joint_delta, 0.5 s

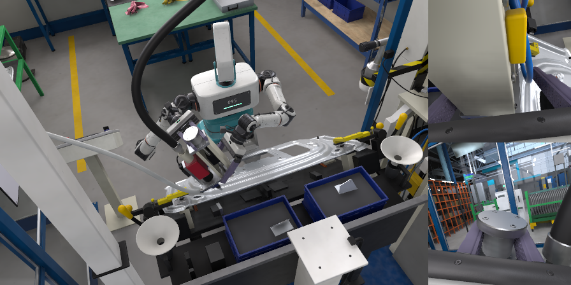R joints 66 54 -15 124 45 -64 56, 553 -271 548, 96 23 15, 27 -89 -36, 43. L joints 92 -7 -56 64 82 -82 -19, 513 -207 297, 13 -62 -78, -99 -8 -11, 123. Torso joints 329. Base. Camera 1443 -408 1492, -67 15 -73, 31 95 -10

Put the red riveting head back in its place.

R548503489488533501456490 L506517504533499487524499 T502 B500500500
